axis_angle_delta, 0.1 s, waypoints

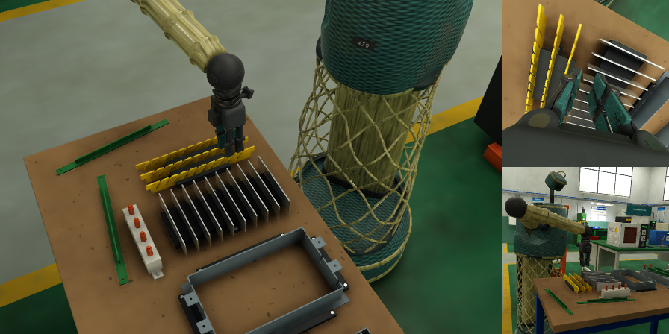R 562 -205 136, 1 3 -100, 51 86 4, 24. Base. Camera 1397 290 1166, -58 -30 -76, -46 89 0

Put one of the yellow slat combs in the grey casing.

position: 2.2 -7.6 -4.0; rotation: 0.01 0.00 -1.00 2.5; gripper: 2.0
base: 0.0 0.0 0.0
